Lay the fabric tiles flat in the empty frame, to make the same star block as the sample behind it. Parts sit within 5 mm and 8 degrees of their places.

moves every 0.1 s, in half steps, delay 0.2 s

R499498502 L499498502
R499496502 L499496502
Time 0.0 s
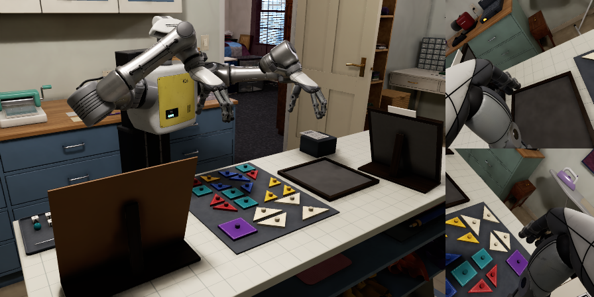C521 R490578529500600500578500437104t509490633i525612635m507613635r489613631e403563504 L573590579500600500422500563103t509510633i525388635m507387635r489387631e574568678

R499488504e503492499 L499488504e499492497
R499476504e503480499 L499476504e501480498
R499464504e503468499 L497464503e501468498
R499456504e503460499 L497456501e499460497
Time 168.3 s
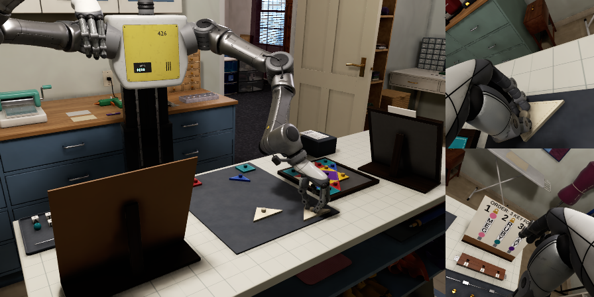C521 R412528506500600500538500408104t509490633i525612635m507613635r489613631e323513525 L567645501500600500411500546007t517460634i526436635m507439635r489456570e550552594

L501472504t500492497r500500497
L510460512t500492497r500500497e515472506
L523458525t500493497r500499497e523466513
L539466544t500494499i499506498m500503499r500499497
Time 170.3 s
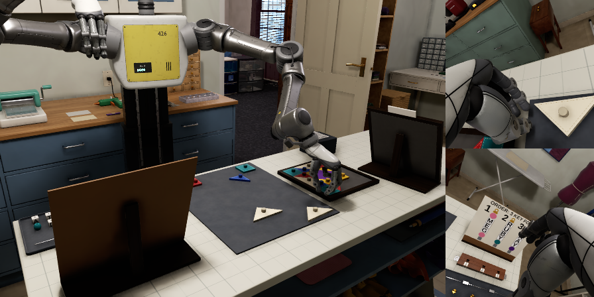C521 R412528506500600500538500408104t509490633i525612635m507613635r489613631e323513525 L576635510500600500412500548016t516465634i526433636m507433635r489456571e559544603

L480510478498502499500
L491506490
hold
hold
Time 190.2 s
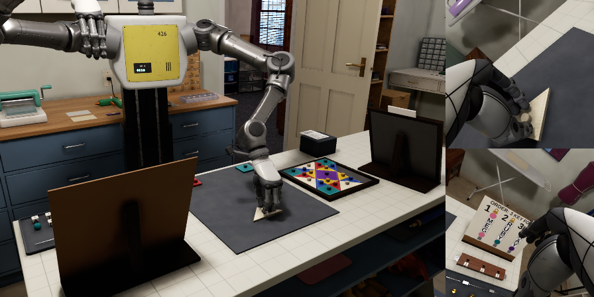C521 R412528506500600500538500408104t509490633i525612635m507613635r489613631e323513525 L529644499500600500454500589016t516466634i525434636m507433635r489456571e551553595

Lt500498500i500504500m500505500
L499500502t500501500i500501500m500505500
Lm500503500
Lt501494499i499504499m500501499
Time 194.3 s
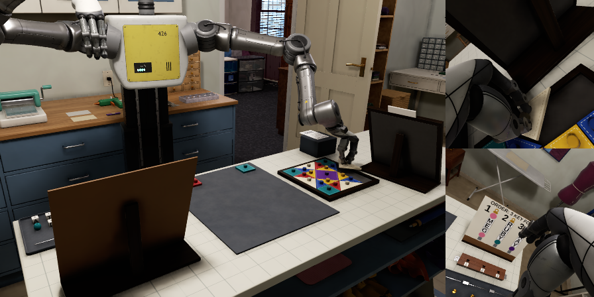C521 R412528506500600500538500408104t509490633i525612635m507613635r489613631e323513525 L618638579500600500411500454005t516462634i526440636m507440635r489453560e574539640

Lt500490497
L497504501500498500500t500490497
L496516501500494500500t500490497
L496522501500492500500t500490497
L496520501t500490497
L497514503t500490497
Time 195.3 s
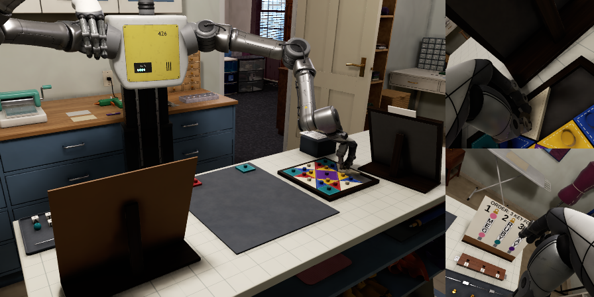C521 R412528506500600500538500408104t509490633i525612635m507613635r489613631e323513525 L617644579500600500413500450005t516462634i526440636m507440635r489453560e573543638

Lt500490497
Lt500490497
Lt500491497
Lt500491497
Lt500495499i499504499m500501500
L497498501t500499500i500499500m500500501
Lt500501500m500499500
Li500499500
Lt500501500i500499500m500499499
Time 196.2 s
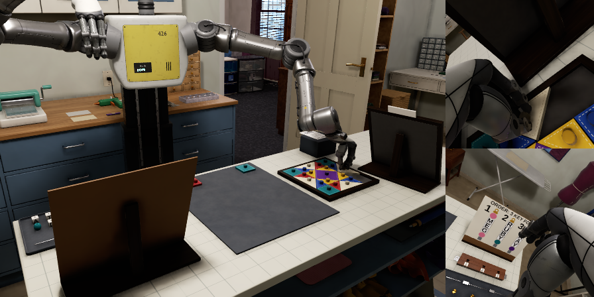C521 R412528506500600500538500408104t509490633i525612635m507613635r489613631e323513525 L617644579500600500413500451007t516463635i527439636m507440636r489453560e573543639

Lt500501500m500498500
L497496503t499505500i500494500m500494500r500500501
L499492504t499509499i500489499m500489500r500502505
L499484502t499507499i499490499m500492500r500503507
L500474500t500502500i499495500r500503507
L490470498500504500500i499500500r500501506
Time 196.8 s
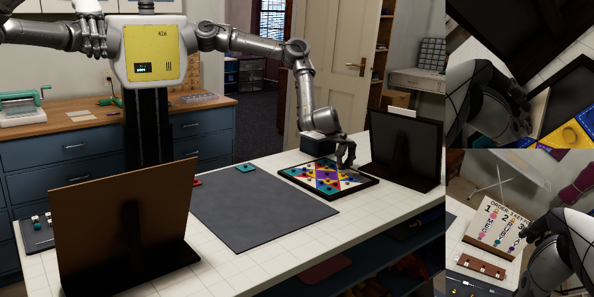C521 R412528506500600500538500408104t509490633i525612635m507613635r489613631e323513525 L617644580500600500413500451018t516468634i527433636m507433635r489454562e573543639

L474472497500510500500
L447478493500518500500i500501500e504478512
L421484488500528500500r500500501e504480508
L396490481500538500500
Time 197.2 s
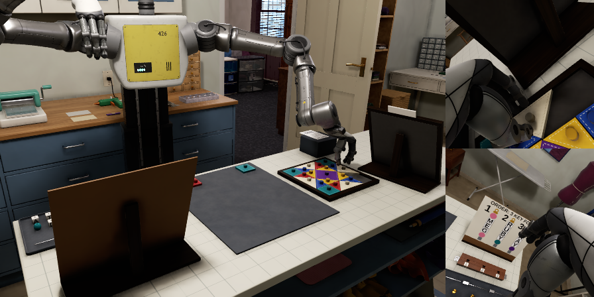C521 R412528506500600500538500408104t509490633i525612635m507613635r489613631e323513525 L614639579500600500411500454025t515470634i526429635m507429635r489457570e574540641

L379494477500544500500
L368500477499548502500
L366500476501550503500e498510489
L366500476501550503500e496514477
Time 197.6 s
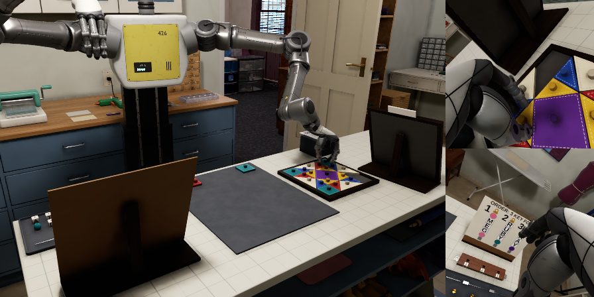C521 R412528506500600500538500408104t509490633i525612635m507613635r489613631e323513525 L593636575501600500402501479024t515470634i526429635m507429635r489457571e574537644

L367500475499550502500e494520475
L367500475499548502500e492528469
L366500476499548502500e489528460
L366500476499550502500e485532454
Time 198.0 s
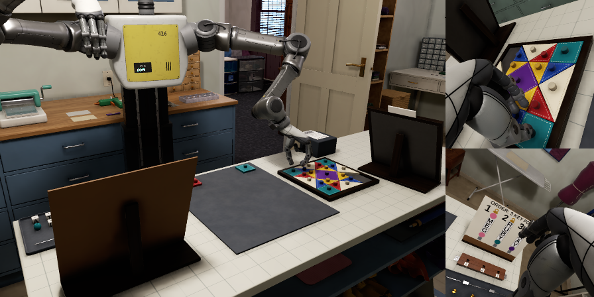C521 R412528506500600500538500408104t509490633i525612635m507613635r489613631e323513525 L565636570501600500401501516024t515470634i526429635m507429635r489457571e574539641

L367500475500550500500e483536449
L366500476500550500500e478538443
L368500477501550503500e474534437
L368500477501548503500e469534433
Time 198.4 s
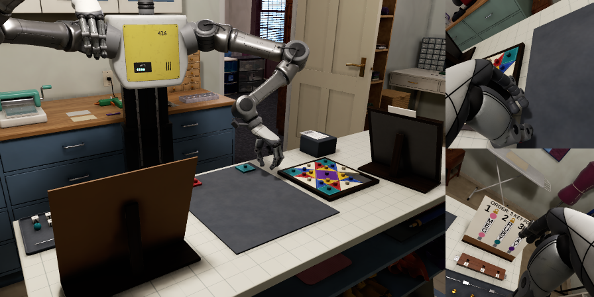C521 R412528506500600500538500408104t509490633i525612635m507613635r489613631e323513525 L536636564501600500414501551024t515470634i526429635m507429635r489457571e571546632

L368498475499548502500e462532429
L368500475499550502500e457530427
L368502477499550502500e452526423
L378506479499546502500e450524428
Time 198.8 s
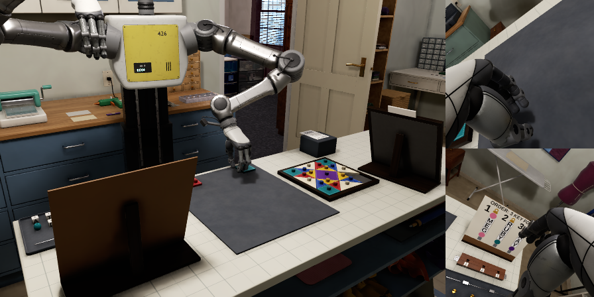C521 R412528506500600500538500408104t509490633i525612635m507613635r489613631e323513525 L507636558501600500439500579024t515470634i526429635m507429635r489457571e564554617

L394510480499538502500e451522437
L419514487500530500500e460518453
L447514493499520502500e472512471
L472510496499512502500e486506486
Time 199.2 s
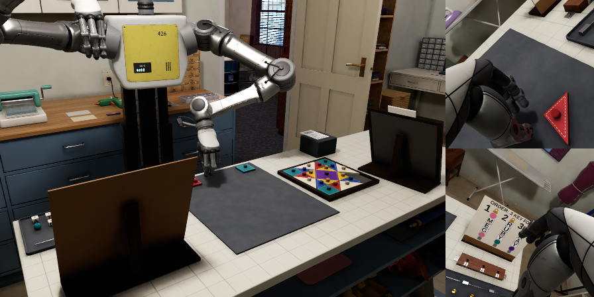C521 R411528506500600500538500408104t509490633i525612635m507613635r489613631e323514525 L480638553501600500469500595024t515470634i526429635m507429635r489457571e553560601

hold
L499500502
hold
hold
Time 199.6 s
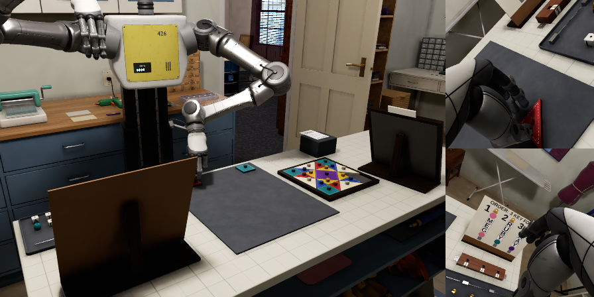C521 R411528506500600500538500408104t509490633i525612635m507613635r489613631e323513525 L472640552500600500479500598024t515470634i526429635m507429635r489457571e549562597

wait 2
L503500503
hold
L503498503
hold
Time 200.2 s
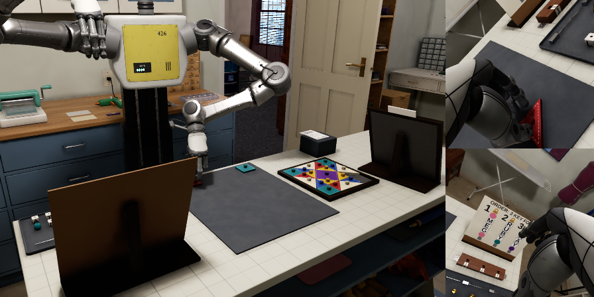C521 R411528506500600500538500408104t509490633i525612635m507613635r489613631e323513525 L472641552500600500479500598024t515470634i526429635m507429635r489457571e549562597

hold
L502512501t500498500i500501500m500501500
L503524499t501495500i500504500m500505500
L501522498i500505500
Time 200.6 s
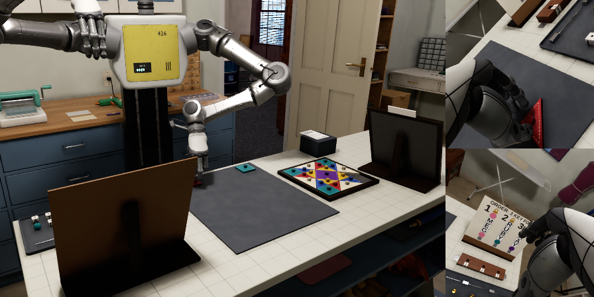C521 R411528506500600500538500408104t509490633i525612635m507613635r489613631e323513525 L473641552500600500479500598024t515470634i526429635m507429635r489457571e549562598

L500512500t501495500i500505500m500505500
L499504502t501496500i500505500m500505500
Lt501496500i500505500m500505500
L501500503t501496500i500505500m500505500
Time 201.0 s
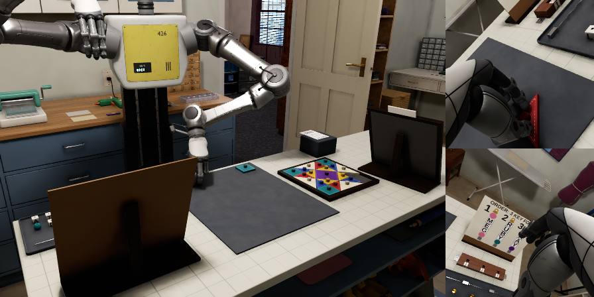C521 R411528506500600500538500408104t509490633i525612635m507613635r489613631e323513525 L473645551500600500479500598013t516464634i526435635m507435635r489457571e548565598

Lt500498500i500501500m500505500
Lt500501500m500505500
Lt500497499i499503499m500501499
Lt501492498i499506498m500502498r500500499
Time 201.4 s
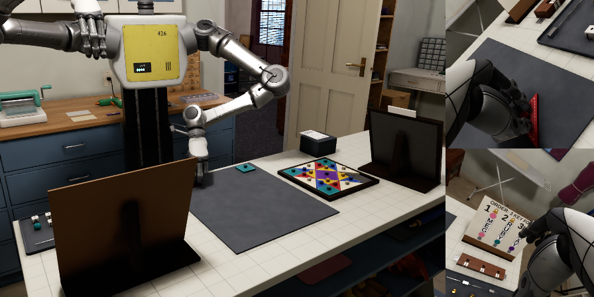C521 R411528506500600500538500408104t509490633i525612635m507613635r489613631e323513525 L473645551500600500479500598007t516462635i526437636m507440636r489457571e548565599

L501498504t501489497i499506498m500502498r500500497
L501488504t501490497m500503498
L503474503t501491497r500500497e507480494
L516462502500496500500t501491497r500500497e519468501
L537458505500494500500t501492497i499506498r500500497e529462515
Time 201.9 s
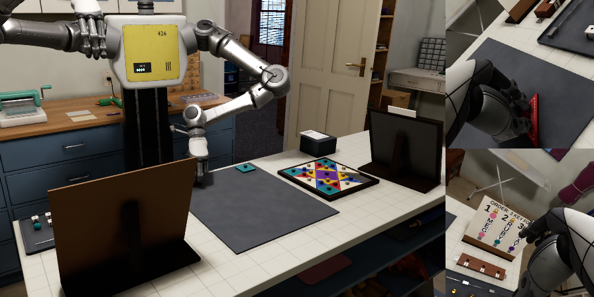C521 R411528506500600500538500408104t509490633i525612635m507613635r489613631e323513525 L473644552500600500479500598006t517461634i526438636m507440635r489456569e548564599

L567466510500490500500e545456535
L593478513500486500500t500492498r500499497e554456556
L615488517500482500500e560456575
L628494517500480500500e560452586
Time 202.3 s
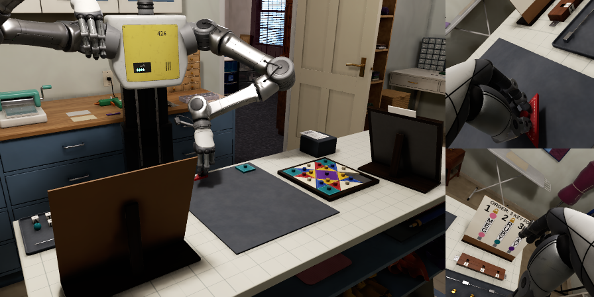C521 R411528506500600500538500408104t509490633i525612635m507613635r489613631e323513525 L481636552500600500474500597005t517461634i527438636m507441634r489456565e555557602

L634498517500480500500t501491497i498506498r500499497e551452587
L634500517500478500500e542454583
L634500517500478500500t501491497r500499498e533454578
L634498517501480498500t500492497r500499499e525456571
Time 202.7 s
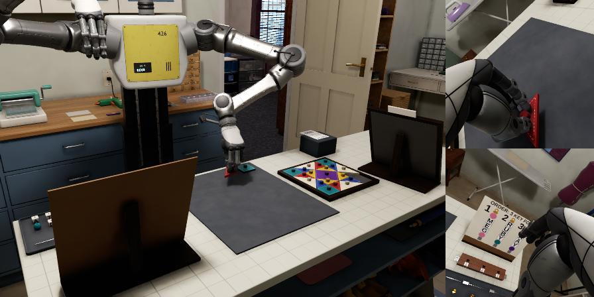C521 R412528506500600500538500408104t509490633i525612635m507613635r489613631e323514525 L508635555500600500461500592005t517461634i527438636m507441634r489455562e567546620

L632498518501480498500t500492498e519460564
L632498517498478499500e514464556
L632498517498478499500e510466548
L632498517501480498500t500491497e506474541
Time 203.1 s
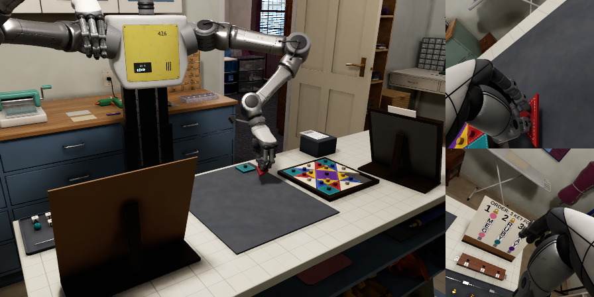C521 R412528506500600500538500408104t509490633i525612635m507613635r489613631e323513525 L537635559500600501447499585005t517461634i526438636m507441634r489454560e573537637

L632496517501480498500t500491497e504478536
L632498517498478499500t500491497e503480522
L632498518498478499500t500492498m500502500
L632498518501480498500t500492498
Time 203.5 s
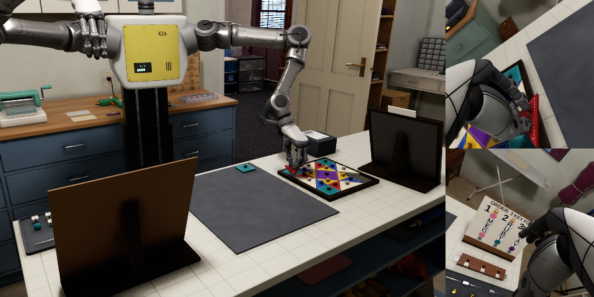C521 R412528506500600500538500408104t509490633i525612635m507613635r489613631e323513525 L567635562500600501434499575005t517461634i526438636m507441634r489454560e575530647

L631498516501480498500t500492497
L629500515499478497500t500491497e500504489
L614504514499480497500t500491497
L593506513501484498500t500491498
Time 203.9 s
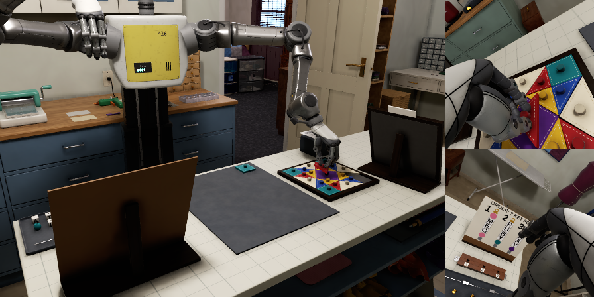C521 R412528506500600500538500408104t509490633i525612635m507613635r489613631e323514525 L596635566499600500423499564005t517461634i526438636m507441635r489454560e575528650

L565508509501490498500t500492498
L539508504499494497500t500491498
L516506504t500491497
Lt500491497
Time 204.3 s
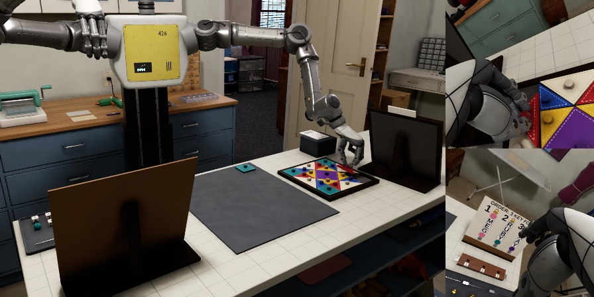C521 R412528506500600500538500408104t509490633i525612635m507613635r489613631e323513525 L618637568499600500416499554005t517461634i526438636m507441635r489454560e575529648

Lt500492497m500502499
Lt500492497
Lt500492498
Lt500491498
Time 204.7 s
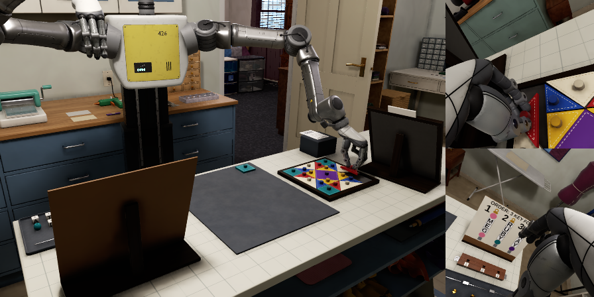C521 R412528506500600500538500408104t509490633i525612635m507613635r489613631e323513525 L620638568500600500415500553005t517461634i526438636m507441635r489454560e575531647

L496496499t500491498
L494496500t500491497
Lt500492497
Lt500492497
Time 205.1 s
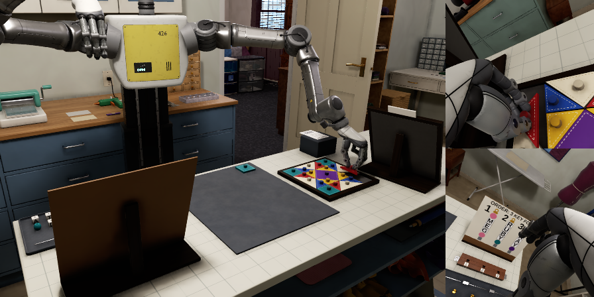C521 R412528506500600500538500408104t509490633i525612635m507613635r489613631e323513525 L620638568500600500415500553005t517461635i526438636m507441635r489454560e575531647

Lt500492497
Lt500491498
L498500499500506500500t500491498
L499504496500516500500t500491498
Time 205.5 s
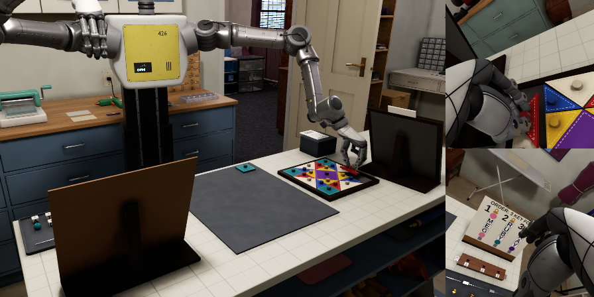C521 R412528506500600500538500408104t509490633i525612635m507613635r489613631e323513525 L620638568500600500415500553005t517461634i526438636m507441635r489454560e575531647

L499508496500520500500t500492497
L498512499t500492497
L497516501t500492497
L497516503t500492497
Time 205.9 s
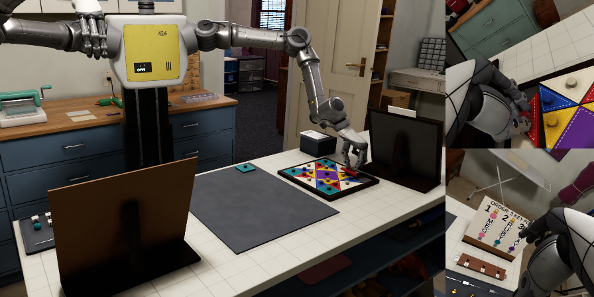C521 R412528506500600500538500408104t509490633i525612635m507613635r489613631e323513525 L620640567500600500421500562005t517461634i526438636m507441635r489454560e575532647

L497512503t500491497
L496508505t500491497
L494508504t500491498
L493510502t500491498
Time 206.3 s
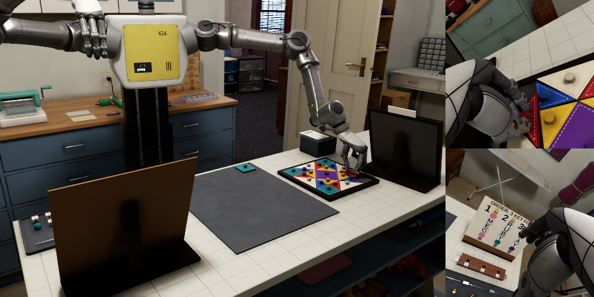C521 R412528506500600500538500408104t509490633i525612635m507613635r489613631e323513525 L620643567500600500421500562005t517461634i526438635m507441635r489454560e575535647

L497506501t500491497
Lt500491497
Lt500491497
Lt500491497
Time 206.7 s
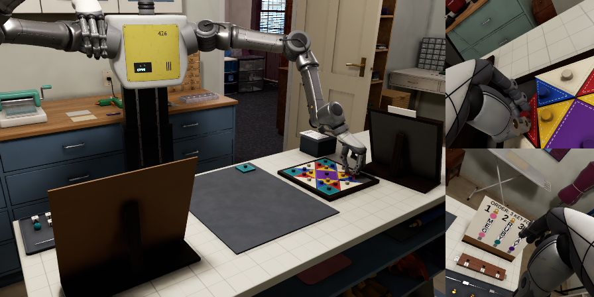C521 R412528506500600500538500408104t509490633i525612635m507613635r489613631e323513525 L619644568500600500421500562005t517461634i526438636m507441635r489454560e575536647

Lt500491497
L497498503t500491497
L496496505500496500500t500491497
L498496506500492500500t499492497
L498498506500492500500t499492498e500498489
L496498505500494500500t499491498e500498489
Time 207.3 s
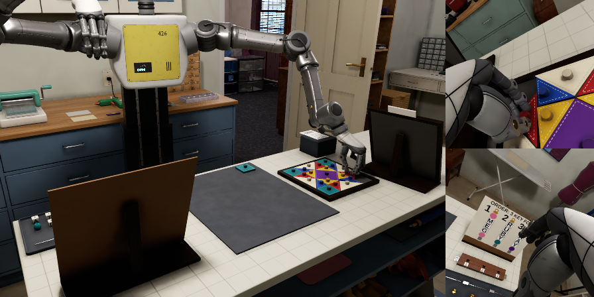C521 R412528506500600500538500408104t509490633i525612635m507613635r489613631e323513525 L619644568500600500420500560005t517461634i526438636m507441635r489454560e575536647

L497500503t499491498e500502489
L497502503500498500500t499491497
Lt499491497
Lt499491497
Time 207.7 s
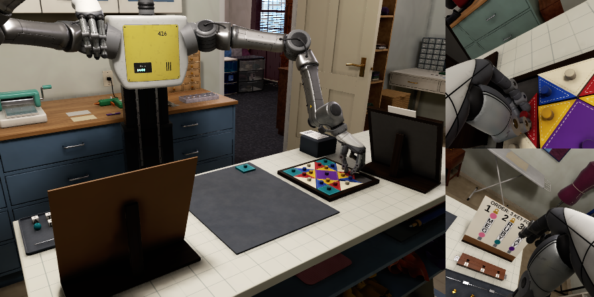C521 R412528506500600500538500408104t509490633i525612635m507613635r489613631e323514525 L619644568500600500418500557005t517461634i526438636m507441635r489454560e575535647

L497502501t499492497
Lt499492497
Lt500495499i499503499m500501500
L497498501t500499500i500501500m500501500
Lt500501500i500499500m500499500
L497498503i500499500
Lt500501500i500498500m500498500
Lm500498500
L497496501t499504500i500495500m500495500
